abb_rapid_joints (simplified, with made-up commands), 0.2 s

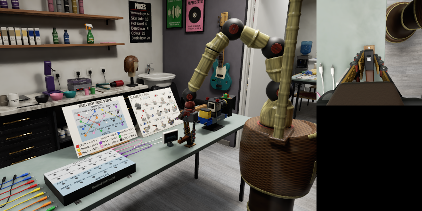R joints -27 13 42 100 -8 28 130, 454 196 48, -1 -8 -100, -99 11 0, 28. Torso joints 238. Base. Camera -240 1340 629, 61 -74 -27, -77 -64 -1
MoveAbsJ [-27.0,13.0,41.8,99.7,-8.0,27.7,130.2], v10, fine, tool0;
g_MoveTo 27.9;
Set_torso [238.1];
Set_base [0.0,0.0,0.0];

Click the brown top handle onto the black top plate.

MoveAbsJ [-27.0,11.7,41.1,100.4,-7.6,29.0,129.8], v80, fine, tool0;
g_MoveTo 17.4;
Set_base [0.0,-0.1,0.0];
